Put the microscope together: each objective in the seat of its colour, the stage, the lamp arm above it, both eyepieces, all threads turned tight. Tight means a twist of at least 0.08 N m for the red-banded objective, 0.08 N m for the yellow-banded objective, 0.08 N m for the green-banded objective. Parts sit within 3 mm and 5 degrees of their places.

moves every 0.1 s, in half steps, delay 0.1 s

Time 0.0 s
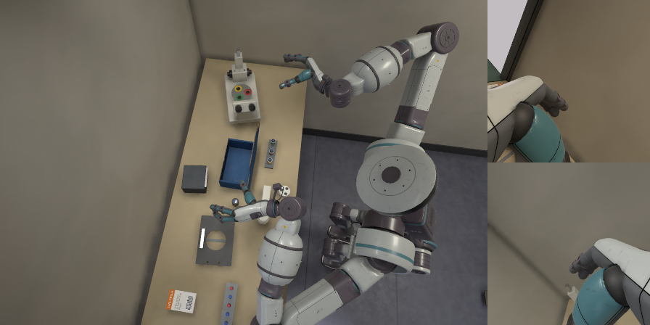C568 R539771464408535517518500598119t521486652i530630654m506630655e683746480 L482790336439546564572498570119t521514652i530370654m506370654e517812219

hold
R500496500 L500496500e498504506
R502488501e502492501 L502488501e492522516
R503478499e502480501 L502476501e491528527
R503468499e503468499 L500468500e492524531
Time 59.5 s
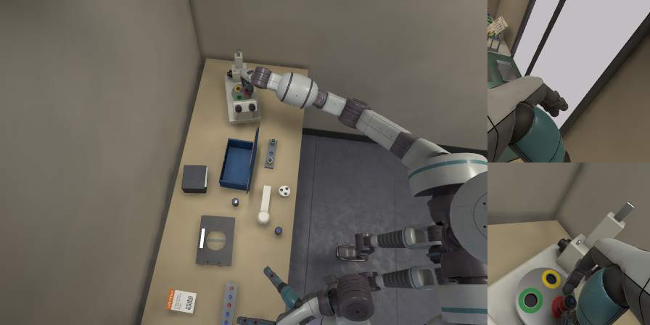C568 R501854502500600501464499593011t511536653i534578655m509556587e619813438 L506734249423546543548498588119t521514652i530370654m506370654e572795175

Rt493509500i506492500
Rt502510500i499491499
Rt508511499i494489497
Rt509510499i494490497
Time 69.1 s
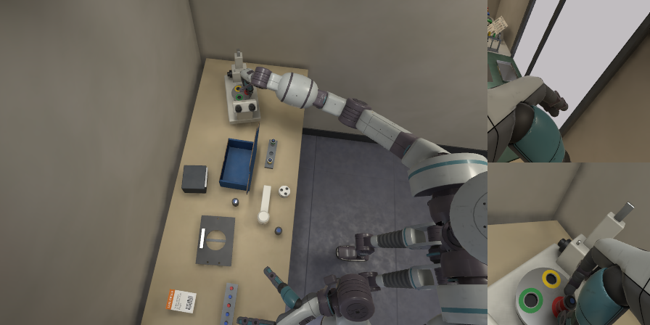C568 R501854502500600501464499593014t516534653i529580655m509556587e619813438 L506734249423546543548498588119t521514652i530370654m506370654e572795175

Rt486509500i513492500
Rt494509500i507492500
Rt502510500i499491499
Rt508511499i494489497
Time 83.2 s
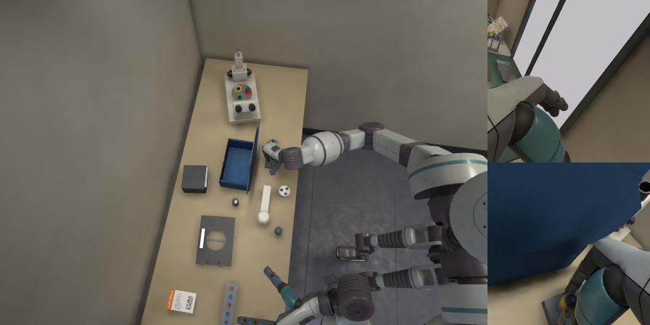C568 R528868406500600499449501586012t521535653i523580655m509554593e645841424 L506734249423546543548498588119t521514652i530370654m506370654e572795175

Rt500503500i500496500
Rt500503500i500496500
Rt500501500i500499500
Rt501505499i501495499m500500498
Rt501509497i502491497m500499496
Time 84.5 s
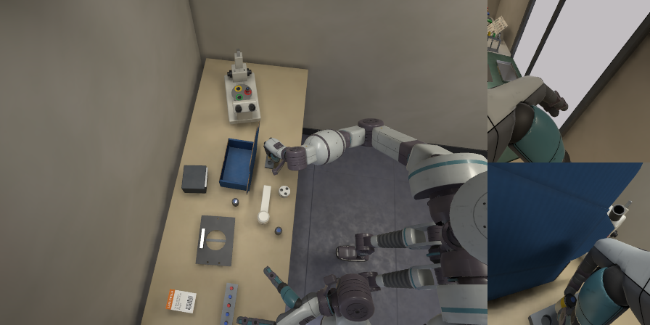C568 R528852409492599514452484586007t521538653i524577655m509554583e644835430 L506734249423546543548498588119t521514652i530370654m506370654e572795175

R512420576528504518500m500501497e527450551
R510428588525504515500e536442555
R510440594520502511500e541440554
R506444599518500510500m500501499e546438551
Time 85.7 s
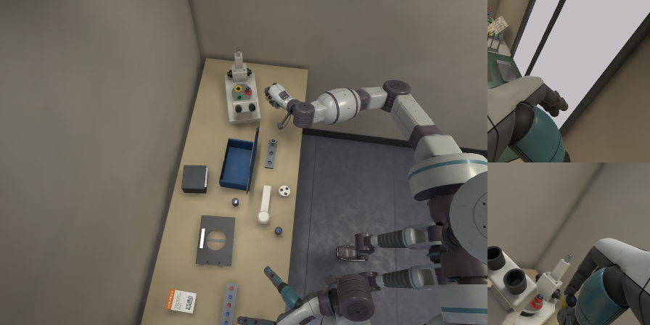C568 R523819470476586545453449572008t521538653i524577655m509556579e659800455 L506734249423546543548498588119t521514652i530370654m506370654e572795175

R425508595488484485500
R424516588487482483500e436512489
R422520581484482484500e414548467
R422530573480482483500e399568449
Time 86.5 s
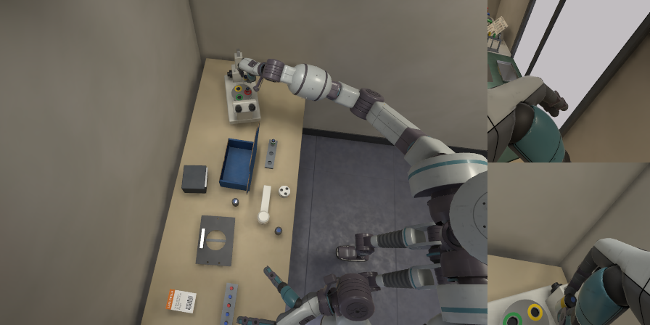C568 R495831503492598519428481567008t521538653i524577655m509556579e624807444 L506734249422547543548499588119t521514652i530370654m506370654e571795176

R461572527479484489500
R476564515482488490500
R486552504489492494500
R492534499493494496500
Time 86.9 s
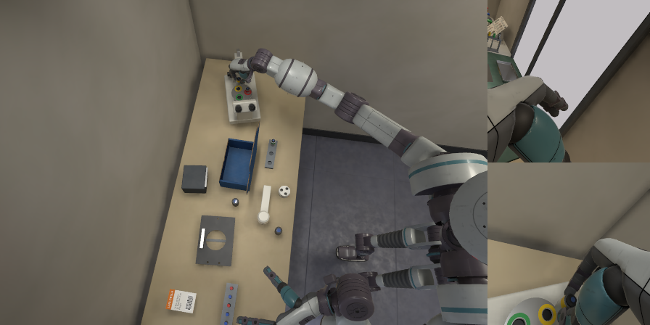C568 R489845508500600503421498561008t521538653i524577655m509556579e610804439 L506734249423547543548499588119t521514652i530370654m506370654e572795175

R498518499
hold
hold
hold
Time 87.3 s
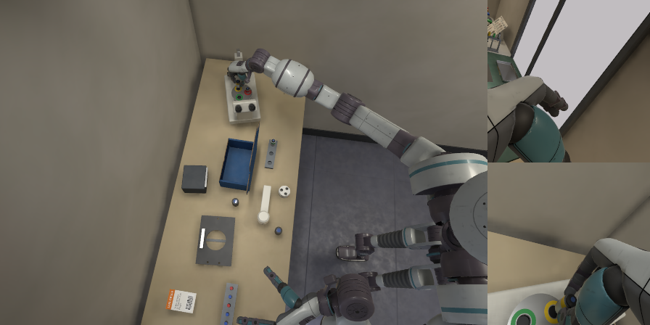C568 R489848508501600501419500559008t521538653i524577655m509556579e609803438 L506734249423547543548498588119t521514652i530370654m506370654e572795175

R499500497
R499504497
R499508497499500502500
R498510499
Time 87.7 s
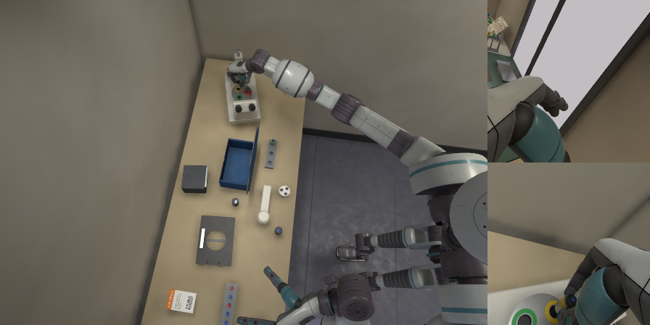C568 R489849508501600501419500559008t521538653i524577655m509556579e609804438 L506734249423546543548498588119t521514652i530370654m506370654e572795175

R498510499
R499510497
R501512498
R501512498
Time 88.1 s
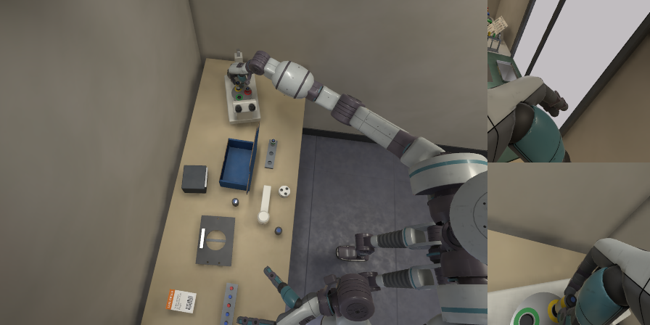C568 R488851507501600501419500559008t521538653i524577655m509556579e609805437 L506734249423547543548498588119t521514652i530370654m506370654e572795175

R500510500
R500510500t503511498
R500510500
R500510500
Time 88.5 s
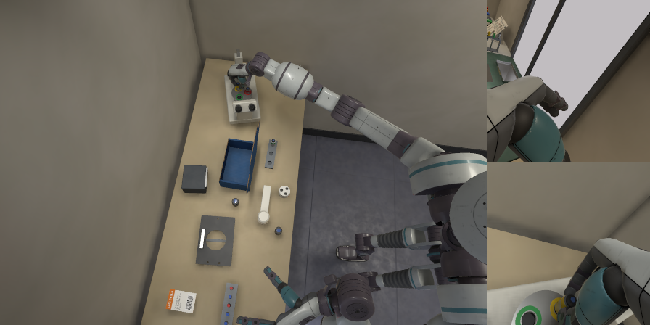C568 R488853507500600501419500559008t522538653i524577655m509556579e609805437 L506734249423546543548498588119t521514652i530370654m506370654e572795175

R500500500
hold
hold
hold
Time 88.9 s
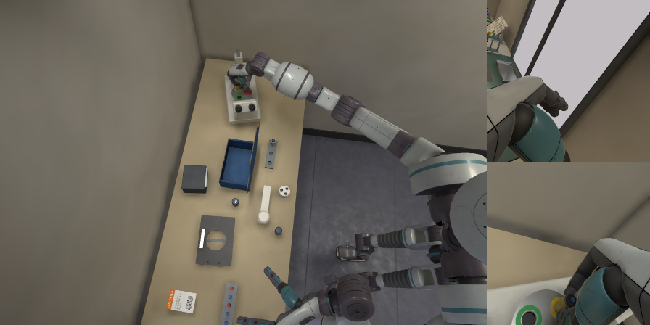C568 R489853507501600501419500559008t522538653i524577655m509556579e609805437 L506734249423546543548498588119t521514652i530370654m506370654e572795175

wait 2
R498500499t501509498i501491498m500500501
Rt500499500i500501500m500500502
Rt500495500i501505500m500500503
Rt496496500i505504500m500500503
Rt489500500i510500500m500500503
Rt485506500i514495500m500500503
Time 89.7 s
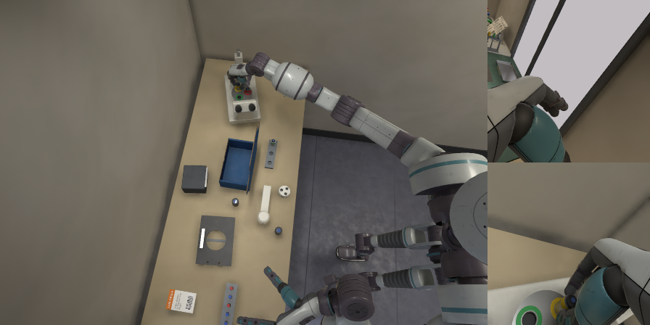C568 R488853507500600501419500559014t519534653i527581655m509555582e609805437 L506734249423546543548498588119t521514652i530370654m506370654e572795175

Rt486509500i512492500
Rt494509500i506492500m500500502
Rt502510499i498491498
Rt508511499i494489497
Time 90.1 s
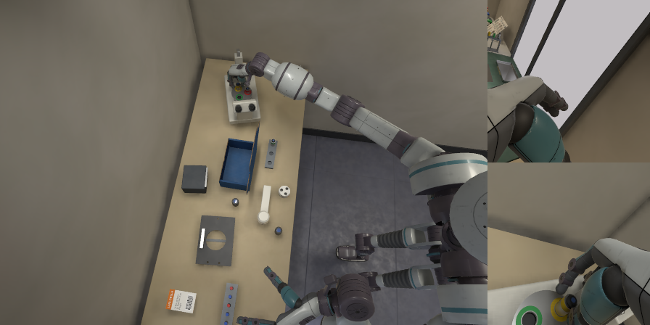C568 R488853507500600501419500559001t504542654i540572655m509555585e609805437 L506734249423546543548498588119t521514652i530370654m506370654e572795175

Rt511508500m500500501
Ri497494499
Rt510506499i496495498m500500501
Rt510507498i495495497
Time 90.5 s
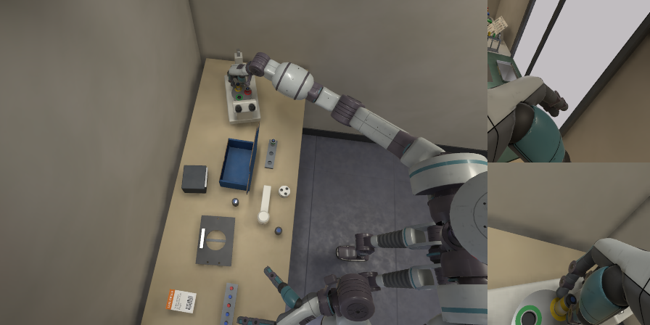C568 R489853508500600501419500559000t508543654i537569655m509555586e609805437 L506734249423546543548499588119t521514652i530370654m506370654e572795175

Rt511507498i494495497
Rt511507497i494495497
Rt512508497i494494497m500500501
Rt512509497i494493497
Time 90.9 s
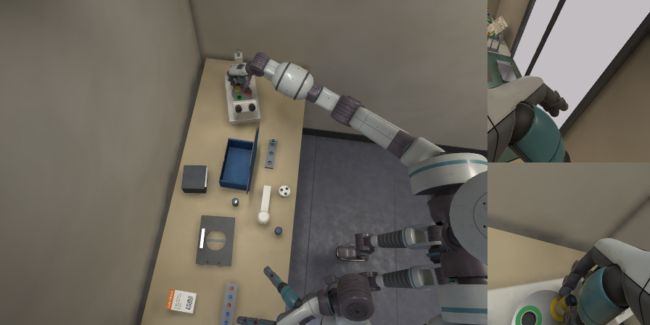C568 R488853508500600501419500559004t513540653i531574655m509555587e609805437 L506734249423547543548498588119t521514652i530370654m506370654e572795175

Rt511510497
Rt505500500i496502500
Rt503498499i498504500
Rt502496499i500505500
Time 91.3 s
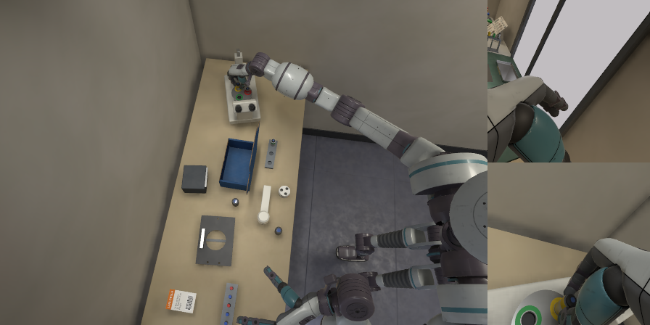C568 R488853508500600501419500559010t520536654i524577655m509555588e609805437 L506734249423546543548499588119t521514652i530370654m506370654e572795175

Rt499497500i503504500
Rt492500500i508501500
Rt486505500i513496500
Rt485509500i514492500
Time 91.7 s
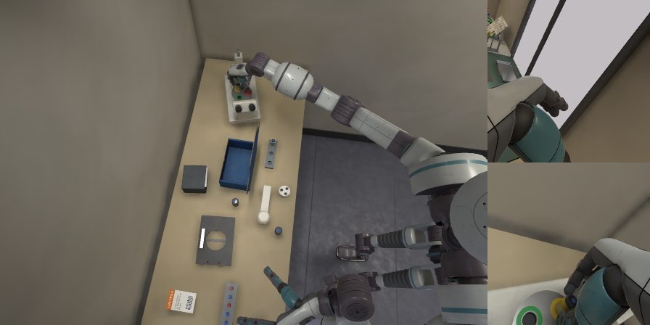C568 R488853507500600501419500559014t516534653i529581655m509555588e609805437 L506734249423546543548498588119t521514652i530370654m506370654e572795175

Rt491509500i509492500
Rt499509500i501491499
Rt506510499i495490498
Rt509511499i494489497
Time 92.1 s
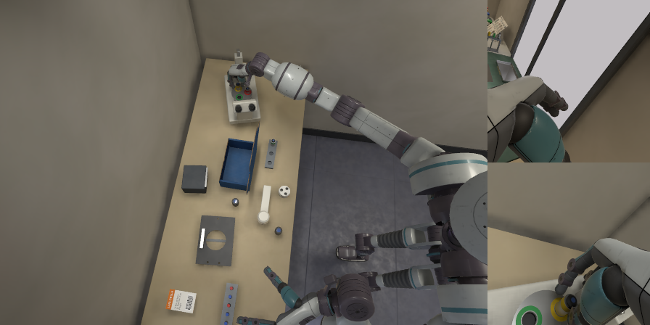C568 R488853507501600501419500559000t505543653i539570654m509555588e609805437 L506734249423546543548498588119t521514652i530370654m506370654e572795175

Rt510507500i496494499
Ri496495498
Rt510506499i495496498
Rt511507498i495496497
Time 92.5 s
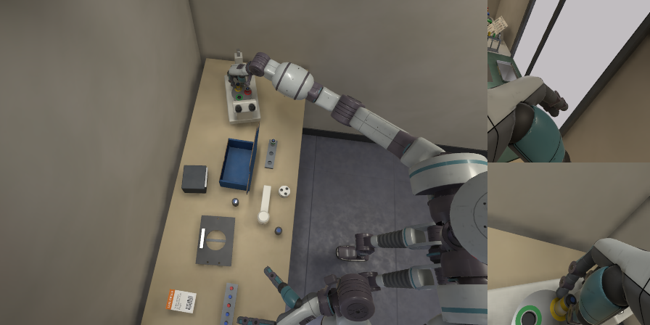C568 R488853507500600501419500559000t508543654i536570655m509555588e609805437 L506734249423546543548498588119t521514652i530370654m506370654e572795175

Rt512507497i494495497
Rt513508497i494494497
Rt512509497i494493497
Rt511510497i495492497
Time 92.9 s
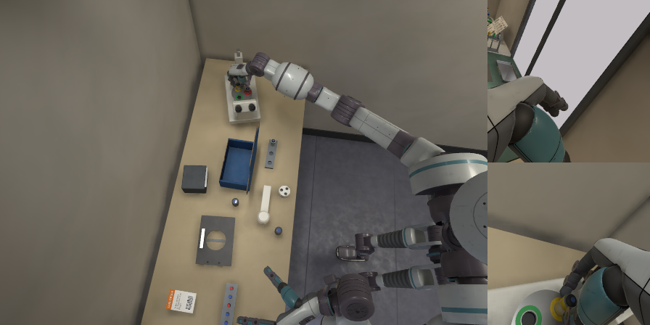C568 R488853508500600501419500559007t516538653i528575655m509555588e609805437 L506734249423547543548499588119t521514652i530370654m506370654e572795175

hold
Rt504500500i498503500
Rt502497499i499506500
Rt501496499i501505500
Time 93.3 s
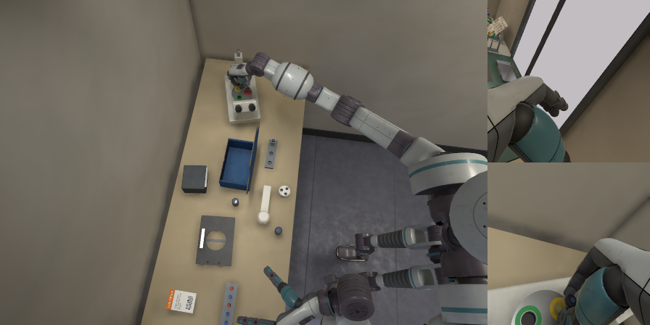C568 R488853508500600501419500559010t521536654i524577655m509555588e609805437 L506734249423546543548499588119t521514652i530370654m506370654e572795175

Rt495498500i505502500
Rt488502500i511498500
Rt484507500i514494500
Rt487509500i512492500
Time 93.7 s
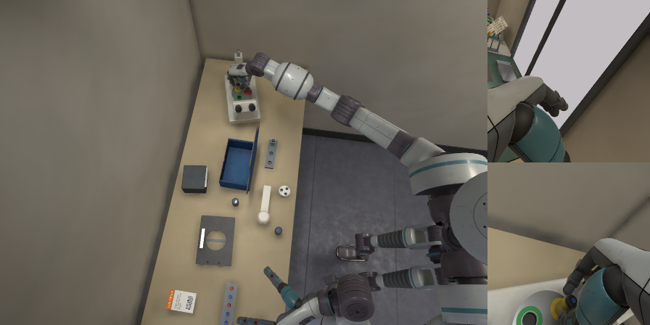C568 R488853507500600501419500559012t513535653i532579655m509555588e609805437 L506734249423546543548498588119t521514652i530370654m506370654e572795175

Rt496509500i505492500
Rt504510500i497490499
Rt509511499i493489497
Rt510507500
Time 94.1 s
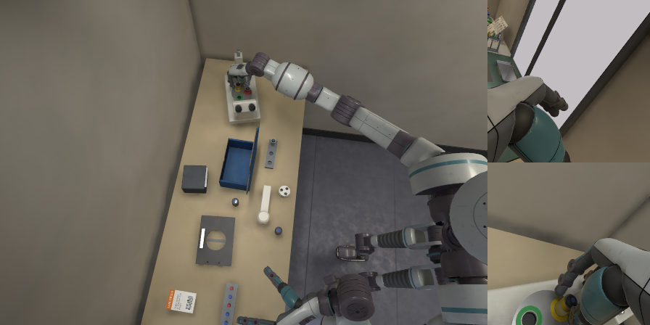C568 R488853507501600501419500559000t506544653i538569654m509555588e609805437 L506734249423546543548498588119t521514652i530370654m506370654e572795175

Rt510506499i496495498
Rt510506499i496495498
Rt511506499i495495498
Rt512507498i495495497
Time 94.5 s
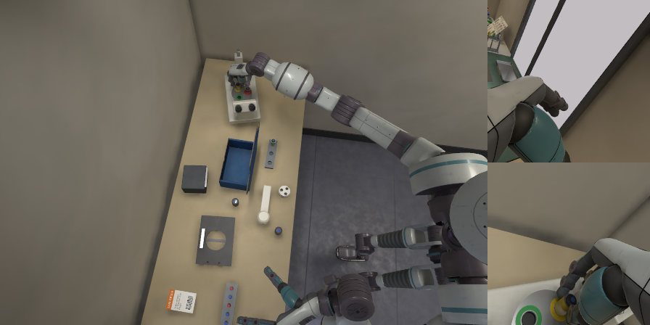C568 R488853507500600501419500559001t509542654i535570655m509555588e609805437 L506734249423546543548499588119t521514652i530370654m506370654e572795175

Rt512508498i494495497
Rt513509497i494494497
Rt512510497i495493497
Rt510511497i496491497
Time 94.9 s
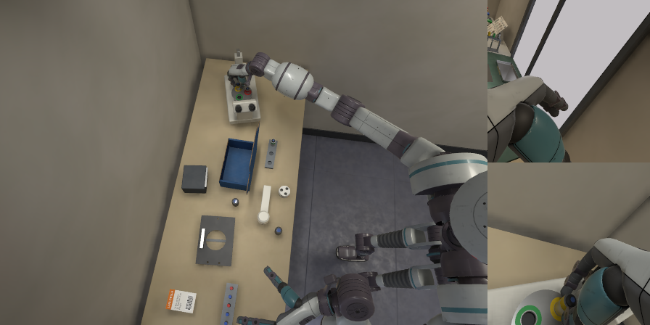C568 R488853508500600501419500559007t516538654i528575655m509555588e609805437 L506734249423546543548499588119t521514652i530370654m506370654e572795175

Rt504500500i496501500
Rt502497499i498504500
Rt502496499i500505500
Rt498498500i503504500
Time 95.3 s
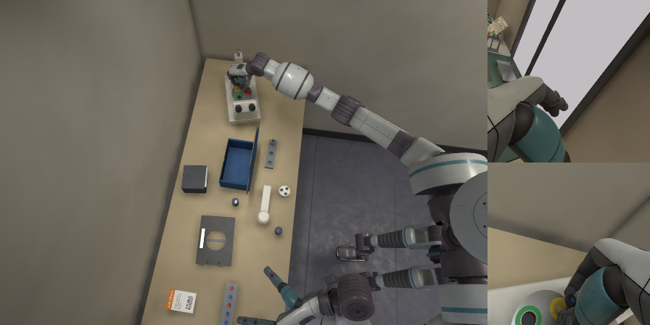C568 R488853507500600501419500559011t521535653i523578655m509555588e609805437 L506734249423546543548499588119t521514652i530370654m506370654e572795175

Rt491501500i509500500
Rt485505500i514495500
Rt486509500i514492500
Rt492509500i507492500
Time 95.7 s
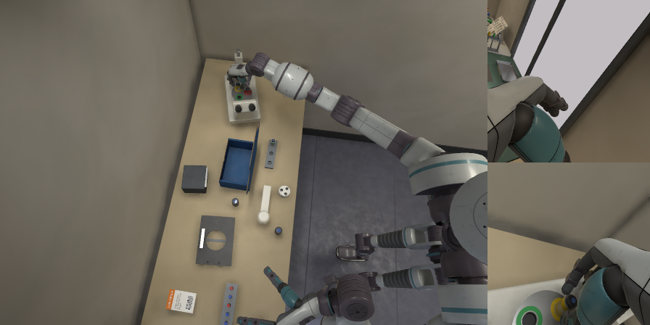C568 R488853507500600501419500559010t509537653i536578655m509555588e609805437 L506734249423546543548498588119t521514652i530370654m506370654e572795175

Rt501510500i500491499
Rt508510499i495489497
Rt509511499i494490497
Rt510507499i496495498
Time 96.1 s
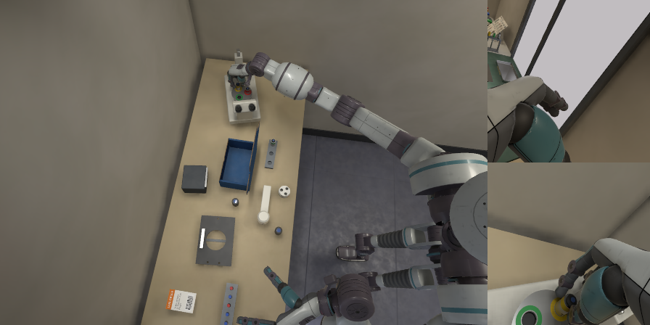C568 R489853507501600501419500559000t507545654i538568654m509555588e609805437 L506734249423546543548498588119t521514652i530370654m506370654e572795175

Rt510506499i496495498
Rt511506499i496495498
Rt511506498i494495497
Rt512507498i494495497
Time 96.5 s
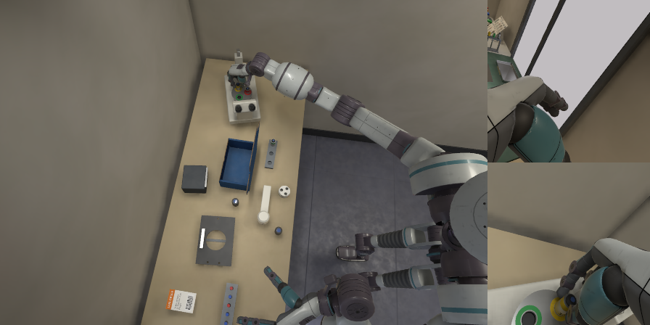C568 R488853508500600501419500559001t510541654i535571655m509555588e609805437 L506734249423546543548499588119t521514652i530370654m506370654e572795175

Rt512508497i493494497
Rt512510497i494493497
Rt511511497i495492497
hold
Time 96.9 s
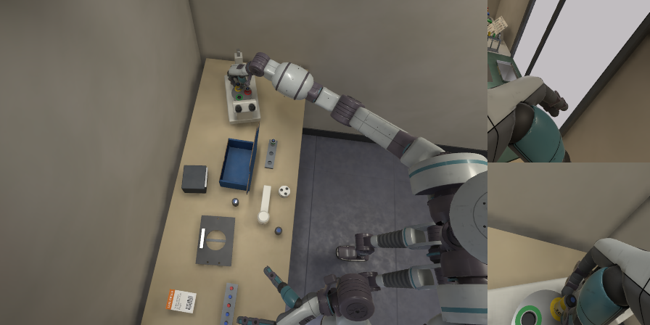C568 R488853508500600501419500559007t518537654i526575655m509555588e609805437 L506734249423547543548499588119t521514652i530370654m506370654e572795175

Rt503499499i498503500
Rt502496499i500506500
Rt500496499i502505500
Rt494499500i507502500
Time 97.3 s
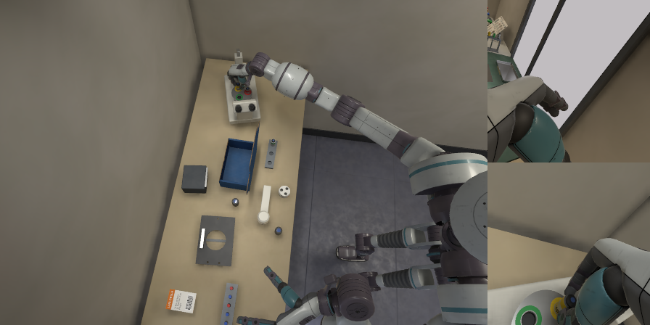C568 R488853507500600501419500559012t521535653i524580654m509555588e609805437 L506734249423546543548499588119t521514652i530370654m506370654e572795175

Rt487504500i512497500
Rt484508500i514493500
Rt489509500i510492500
Rt498509500i503492499
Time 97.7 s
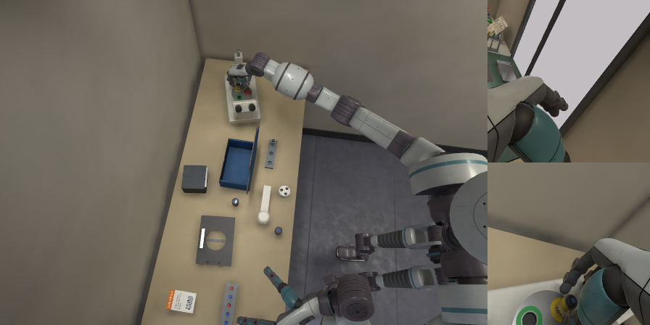C568 R488853507500600501419500559007t506539653i538576655m509555588e609805437 L506734249423546543548498588119t521514652i530370654m506370654e572795175

Rt505510499i496490498
Rt509511499i494489497
Rt510507500i496493499
Ri496495499
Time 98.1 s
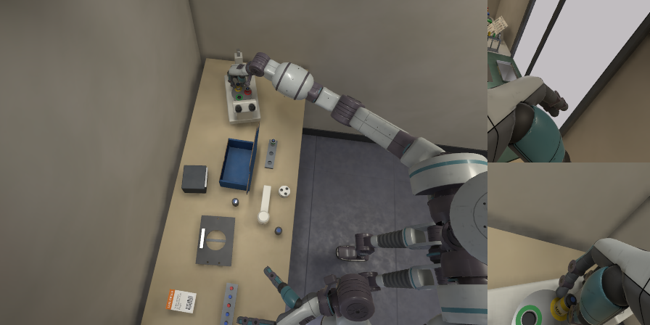C568 R489853507500600501419500559000t507544653i537568654m509555588e609805437 L506734249423546543548498588119t521514652i530370654m506370654e572795175

Rt510506499i495495498
Rt511506498i495495497
Rt512507498i494495497
Rt513508498i494495497
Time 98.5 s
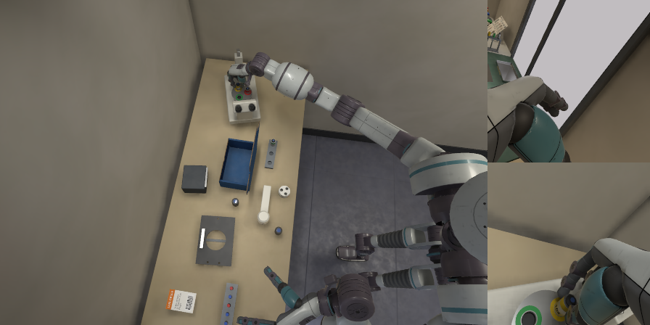C568 R488853507500600501419500559002t510541654i534571655m509555588e609805437 L506734249423546543548498588119t521514652i530370654m506370654e572795175

Rt513509497i494494497
Ri495493497
Rt509511497i496491497
Rt504500500i497502500
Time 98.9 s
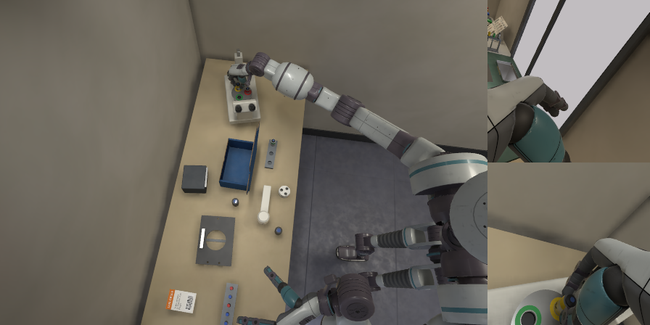C568 R488853508500600501419500559008t519538654i526576655m509555588e609805437 L506734249423546543548499588119t521514652i530370654m506370654e572795175

Rt502497499i499505500
Rt501496499i500505500
Rt496498500i504503500
Rt490501500i511499500
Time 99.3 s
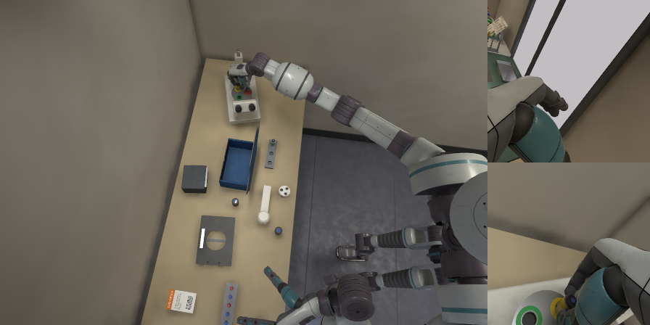C568 R488853507500600501419500559013t521534653i524580655m509555588e609805437 L506734249423546543548498588119t521514652i530370654m506370654e572795175

Rt485506500i514494500
Rt487509500i513492500
Rt494509500i506492500
Rt503510500i499491499
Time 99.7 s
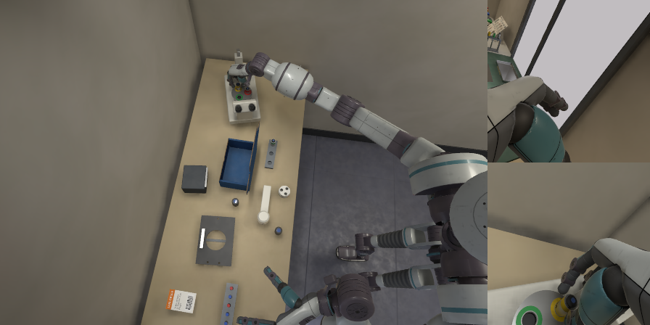C568 R488853507500600501419500559004t505540653i540574655m509555588e609805437 L506734249423546543548498588119t521514652i530370654m506370654e572795175

Rt508511499i494489497
Rt510508500i494492498
hold
Rt510506499i496495498
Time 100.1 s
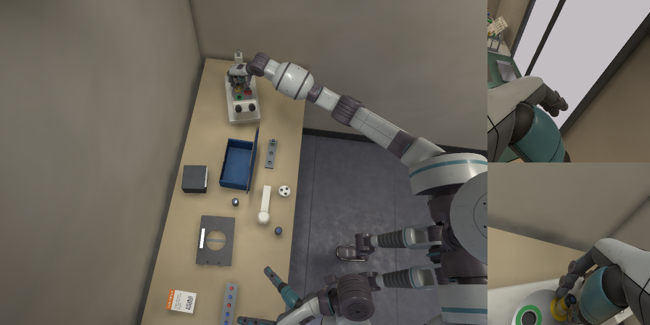C568 R489853507500600501419500559000t507544654i537569655m509555588e609805437 L506734249423546543548498588119t521514652i530370654m506370654e572795175

Rt510507498i495495497
Rt511507498i494495497
Rt512508497i494495497
Rt512509497i494494497
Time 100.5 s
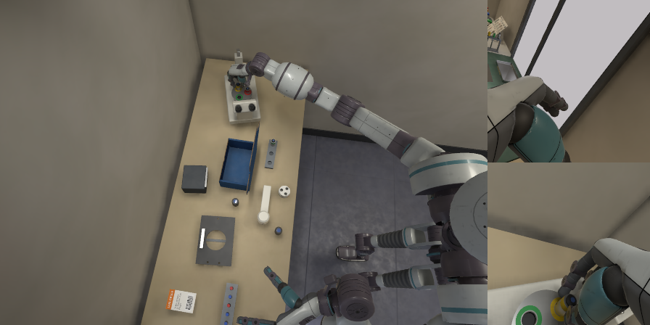C568 R488853507500600501419500559004t511540654i532573655m509555588e609805437 L506734249423546543548498588119t521514652i530370654m506370654e572795175

Rt512510497i495493497
Rt511511497i496492497
Rt505500499i497502500
Rt502498499i498504500
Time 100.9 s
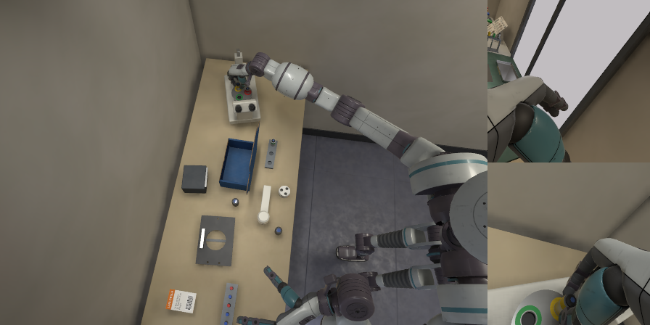C568 R488853508500600501419500559008t520537654i525576655m509555588e609805437 L506734249423546543548499588119t521514652i530370654m506370654e572795175

Rt501496499i499505500
Rt499497500i502504500
R500502500t493500500i508501500
Rt486505500i513496500
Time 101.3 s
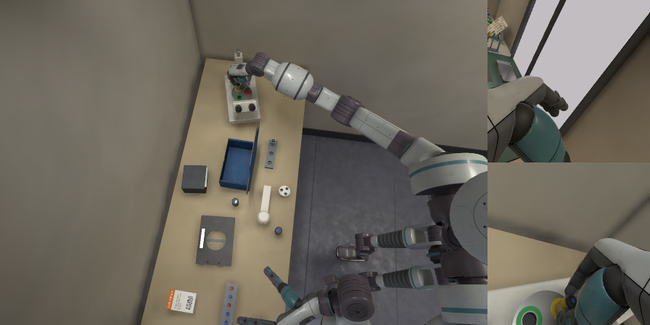C568 R488853507500600501419500559015t521533653i525581655m509555588e609805437 L506734249423546543548498588119t521514652i530370654m506370654e572795175

Rt485509500i514492500
Rt490509500i509492500
Rt499509500i501491499
Rt506510500i495490498
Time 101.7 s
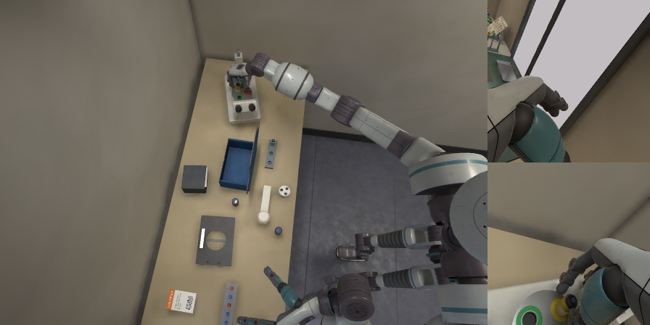C568 R488853507500600501419500559002t504542653i541573655m509555588e609805437 L506734249423546543548498588119t521514652i530370654m506370654e572795175

Rt509511499i494489497
Rt510507500i496494499
Rt510506499i496495498
Rt511506499i496495498
